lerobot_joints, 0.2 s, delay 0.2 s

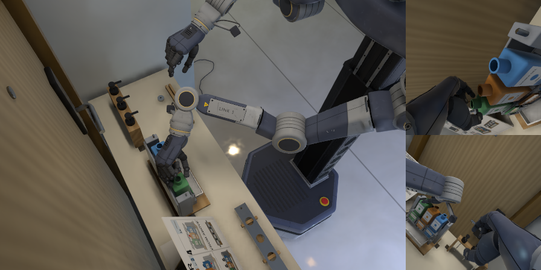R joints 95 77 -86 127 61 -41 24, 458 -270 302, 41 11 -90, 87 24 43, 26, tips 15 18 124, 16 75 125, 6 43 74, -10 40 66, -21 39 60. L joints -37 59 -8 41 -46 -93 28, 604 -7 179, -3 63 -78, -100 -8 -3, 23, tips 15 -20 124, 15 -73 125, 7 -43 73, -10 -40 63, -21 -39 57. Torso joints 629. Base. Camera 707 345 1058, -23 -44 -87, -87 49 -1
{"right_j1.pos": 95.4, "right_j2.pos": 77.3, "right_j3.pos": -85.9, "right_j4.pos": 127.4, "right_j5.pos": 60.8, "right_j6.pos": -41.5, "right_j7.pos": 23.6, "right_grip.pos": 27, "right_thumb_x.pos": 15.2, "right_thumb_y.pos": 18.1, "right_thumb_z.pos": 124.4, "right_index_x.pos": 15.6, "right_index_y.pos": 75.4, "right_index_z.pos": 125.4, "right_middle_x.pos": 6.4, "right_middle_y.pos": 43.4, "right_middle_z.pos": 74.3, "right_ring_x.pos": -10.0, "right_ring_y.pos": 40.4, "right_ring_z.pos": 65.9, "right_little_x.pos": -21.0, "right_little_y.pos": 39.3, "right_little_z.pos": 59.7, "left_j1.pos": -36.8, "left_j2.pos": 58.7, "left_j3.pos": -8.1, "left_j4.pos": 41.4, "left_j5.pos": -45.7, "left_j6.pos": -92.6, "left_j7.pos": 27.7, "left_grip.pos": 24, "left_thumb_x.pos": 14.9, "left_thumb_y.pos": -20.2, "left_thumb_z.pos": 124.2, "left_index_x.pos": 15.1, "left_index_y.pos": -72.9, "left_index_z.pos": 125.3, "left_middle_x.pos": 6.5, "left_middle_y.pos": -43.4, "left_middle_z.pos": 72.6, "left_ring_x.pos": -9.8, "left_ring_y.pos": -40.4, "left_ring_z.pos": 62.6, "left_little_x.pos": -21.4, "left_little_y.pos": -39.0, "left_little_z.pos": 56.9, "t1.pos": 629.4, "forward.pos": 0.0, "left.pos": 0.0, "turn_left.pos": 0.0}

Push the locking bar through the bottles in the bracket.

{"right_j1.pos": 95.4, "right_j2.pos": 77.3, "right_j3.pos": -85.9, "right_j4.pos": 127.4, "right_j5.pos": 60.8, "right_j6.pos": -41.5, "right_j7.pos": 23.6, "right_grip.pos": 27, "right_thumb_x.pos": 15.3, "right_thumb_y.pos": 17.9, "right_thumb_z.pos": 124.4, "right_index_x.pos": 15.6, "right_index_y.pos": 75.5, "right_index_z.pos": 125.4, "right_middle_x.pos": 6.4, "right_middle_y.pos": 43.4, "right_middle_z.pos": 74.5, "right_ring_x.pos": -10.1, "right_ring_y.pos": 40.6, "right_ring_z.pos": 65.6, "right_little_x.pos": -21.5, "right_little_y.pos": 39.3, "right_little_z.pos": 59.0, "left_j1.pos": -36.6, "left_j2.pos": 59.0, "left_j3.pos": -8.1, "left_j4.pos": 42.1, "left_j5.pos": -45.7, "left_j6.pos": -93.2, "left_j7.pos": 26.8, "left_grip.pos": 24, "left_thumb_x.pos": 15.0, "left_thumb_y.pos": -19.9, "left_thumb_z.pos": 124.2, "left_index_x.pos": 15.1, "left_index_y.pos": -72.9, "left_index_z.pos": 125.3, "left_middle_x.pos": 6.5, "left_middle_y.pos": -43.6, "left_middle_z.pos": 74.0, "left_ring_x.pos": -9.8, "left_ring_y.pos": -40.3, "left_ring_z.pos": 66.0, "left_little_x.pos": -20.7, "left_little_y.pos": -38.8, "left_little_z.pos": 59.0, "t1.pos": 629.4, "forward.pos": 0.1, "left.pos": 0.0, "turn_left.pos": 0.0}
